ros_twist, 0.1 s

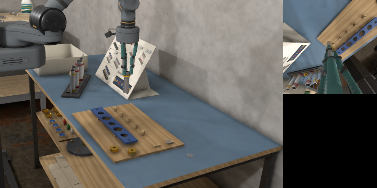R 513 -72 197, 1 -1 -100, -4 -100 1, 24. Base. Camera -215 -1425 693, 48 80 -37, 87 -50 5

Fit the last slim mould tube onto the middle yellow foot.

twist: {linear: {x: -0.048, y: 0.227, z: 0.049}, angular: {x: 0.00, y: 0.00, z: 0.00}}
gripper: {position: 0.015}
cmd_vel: {linear: {x: 0.000, y: 0.000}, angular: {z: 0.00}}
